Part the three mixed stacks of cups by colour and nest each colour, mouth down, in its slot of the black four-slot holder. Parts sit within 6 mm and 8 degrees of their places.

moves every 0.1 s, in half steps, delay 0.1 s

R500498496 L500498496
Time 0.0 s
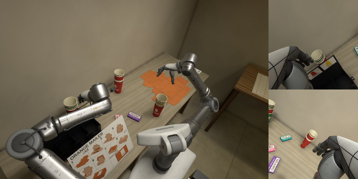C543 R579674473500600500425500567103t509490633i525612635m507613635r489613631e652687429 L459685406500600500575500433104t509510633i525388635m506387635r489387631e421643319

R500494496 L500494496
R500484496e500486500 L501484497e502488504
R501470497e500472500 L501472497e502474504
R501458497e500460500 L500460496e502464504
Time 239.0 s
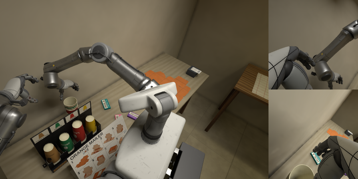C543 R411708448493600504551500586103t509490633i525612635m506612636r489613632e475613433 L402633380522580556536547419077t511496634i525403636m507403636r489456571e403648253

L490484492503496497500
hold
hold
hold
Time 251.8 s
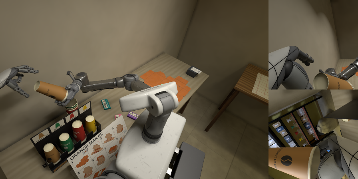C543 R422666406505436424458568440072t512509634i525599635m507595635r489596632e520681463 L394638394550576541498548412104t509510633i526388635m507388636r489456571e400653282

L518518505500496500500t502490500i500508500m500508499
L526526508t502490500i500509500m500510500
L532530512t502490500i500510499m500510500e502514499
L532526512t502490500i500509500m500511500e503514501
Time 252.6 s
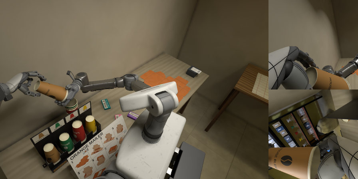C543 R422666406505436424458568440072t512509634i525599635m507595635r489596632e520681463 L401646398549576542500548412060t513486634i525410635m507410635r489456571e401658280

Lt500499500i500501500m500501500r500500499
Lt500495500m500502499r500500497
L504498498t500495499
Lt500493499i500504499m500505499r500500497
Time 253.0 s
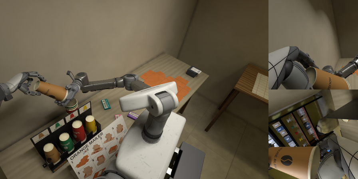C543 R422666406505436424458568440072t512509634i525600635m507595635r489596632e520681463 L401646398549576542500548412053t513483634i526415636m507413635r489456569e401658280

Lt500494499r500500497
Lt500494500r500500497
Lt500493499i500502500r500500497
Lt500493499r500499497
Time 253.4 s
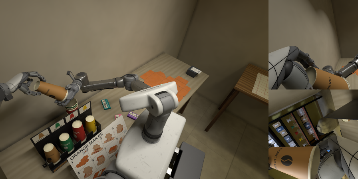C543 R422666406505436424458568440072t512509634i525600635m507595635r489596632e520681463 L401646398549576542500548412051t513482634i526416635m507414635r490456565e401658280

Lt500493499
Rt500501500i500499500
R501496497t500501500i500499500 Lt500494499r499499499
R500496496t500499500i500501500 Lt500494499
Rm500501500r500501500 L501498497t500494499r500499499
Rt500499500i500502500m500502500r500502500 L500496496t500494500
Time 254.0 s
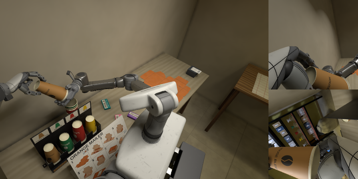C543 R422665405505436424458568440074t512508634i525600635m507595635r489596632e520681463 L401646398549576542500548412050t513482633i526416635m507414635r489454562e401657280

Rt500499500
Rt499496500i500503500m500504500r500504500 Lt500494500i499503500m500505499
Rt499491500i500506500m500507500r500507500 Lt500493499
Rt498489500i500507500m500509500r500509500 Lt500493499
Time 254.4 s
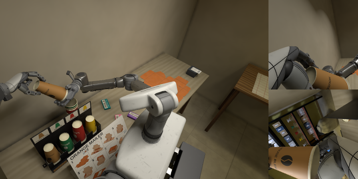C543 R422665405505436424458568440080t511505634i525604635m507599635r489600632e520681463 L401646398549576542500548412050t513482634i525416635m507415635r489454562e401657280

R504498498t498489500i500507500m500510500r500510500 Lt500493499i500503500
R506502499t499491499m500509500r500508500 L500496496t500493499
R512506503i500502500 L495490494t500493500
R519510502 L489482490t500493499
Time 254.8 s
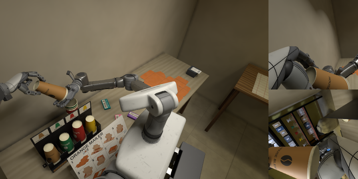C543 R422666405505436424458568440103t509492633i525612635m507610636r488611632e520681463 L401646398549576542500548412049t513481634i526417635m507415635r489454562e401657280

R534510498 L484476483498500501500t499493499
R548506489 L481478473498502505500t499493499
R568494476 L491496460493504514500t499494499
R581482461e563502517 L505520449491506524500t499494499
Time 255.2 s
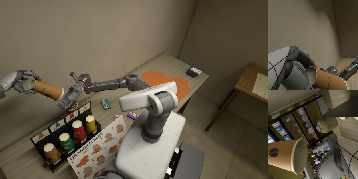C543 R428668405504436424458568440103t509490633i525611635m507612636r488613632e526683464 L397642395548577541499548412048t513481634i526417635m507415635r489454562e400655279

R581476456e563496517 L525550434487510534500t499494499
R573476458e552494513 L538574423484514542500t499494499m500504500
R554482469 L545586420482514548500t499494499
R533488481 L548592421480514549500t499494499
